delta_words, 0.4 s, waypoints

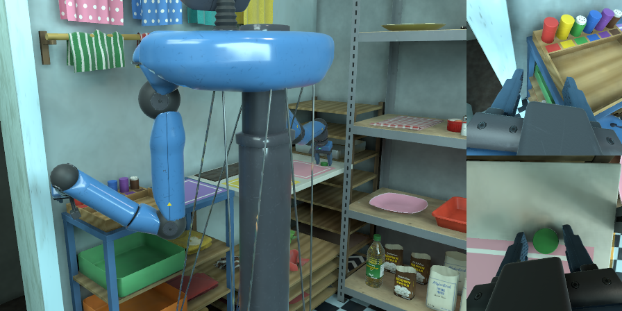R 450 575 2148, 22 89 39, 87 0 -50, 53. L -521 466 1345, -24 53 81, 96 0 29, 60. Base. Camera 1323, 0 24 97, 100 1 0

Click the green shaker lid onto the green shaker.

R down 1 tipaway 0 close 27 L right 0 B500500500
